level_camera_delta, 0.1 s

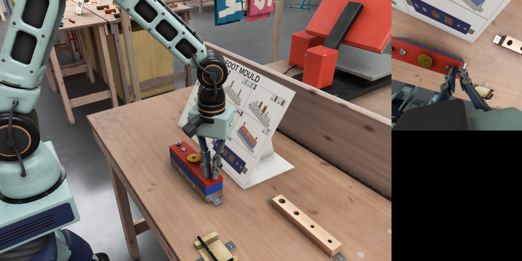R 21 530 647, -1 100 0, 92 1 -40, 11. Base. Camera 1506, -2 53 85, 100 4 0

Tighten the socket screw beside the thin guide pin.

R499499499498554499489 B500500500
